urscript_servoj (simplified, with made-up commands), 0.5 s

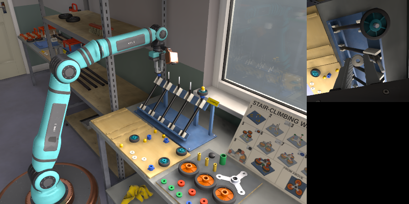R joints -77 17 70 -1 93 88, 228 742 287, 1 0 -100, 18 98 0, 22. Base. Camera 1237 -387 924, -60 63 -49, 74 68 -2
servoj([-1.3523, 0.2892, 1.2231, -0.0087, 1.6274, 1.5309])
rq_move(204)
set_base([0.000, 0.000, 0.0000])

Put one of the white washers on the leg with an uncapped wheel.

servoj([-1.4066, 0.3807, 1.0656, -0.0029, 1.6918, 1.5850])
rq_move(228)
set_base([0.000, 0.000, 0.0003])
